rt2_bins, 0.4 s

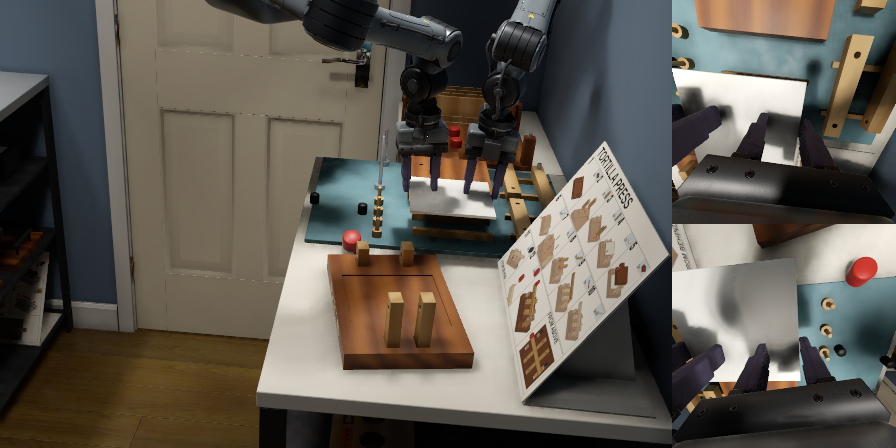R 329 83 112, 4 5 -100, -66 -75 -7, 44. L 418 164 111, -6 -4 -100, 79 61 -7, 44. Base. Camera 1283 -1081 759, -64 63 -45, 68 73 5

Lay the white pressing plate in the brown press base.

0 128 128 128 128 128 128 143 128 128 128 128 128 128 140 158 51 128
